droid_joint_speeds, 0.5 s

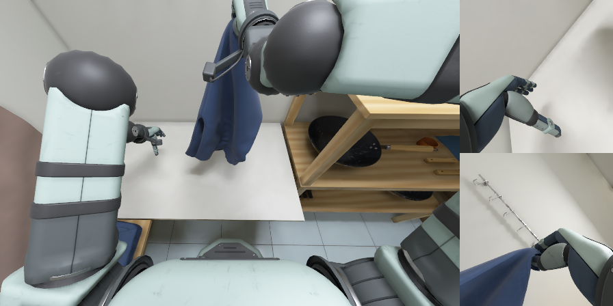R joints 156 17 68 112 62 39 -1, 533 -15 556, 86 11 -50, 49 8 87, 0, tips 12 31 105, 18 44 106, 3 44 107, -10 39 103. L joints 131 -11 -37 109 -38 12 -1, 536 299 151, -1 0 -100, -100 0 1, 81, tips 13 10 103, 18 -89 104, 3 -89 105, -11 -90 102. Torso joints 676. Base. Head 0 54. Camera 127 1 659, 58 0 -82, 0 -100 0

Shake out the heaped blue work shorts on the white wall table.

[0.02, -0.01, 0.04, -0.13, -0.06, 0.10, -0.14, 1.00, 0.000, 0.000, 0.000, 0.000, 0.000, 0.000, 0.000, 0.000, 0.000, 0.000, 0.000, 0.000, 0.00, 0.00, 0.00, 0.00, 0.00, 0.00, 0.00, 0.00, 0.000, 0.000, 0.000, 0.000, 0.000, 0.000, 0.000, 0.000, 0.000, 0.000, 0.000, 0.000, 0.001, 0.000, 0.000, 0.000, 0.00, 0.00]
